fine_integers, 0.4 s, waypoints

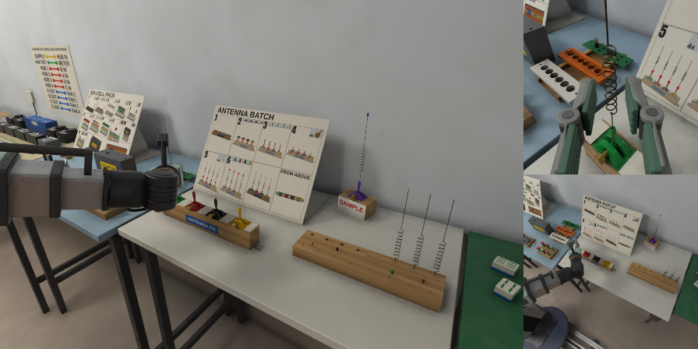R 155 625 151, -69 70 -20, 71 70 0, 26. Base. Camera 796 122 476, -51 76 -41, 83 55 -2
15470,62454,15150,-6944,-16683,-5675,2640,0,0,0

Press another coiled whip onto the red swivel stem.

17489,60802,15117,-6984,-16673,-5703,3425,-24,0,0
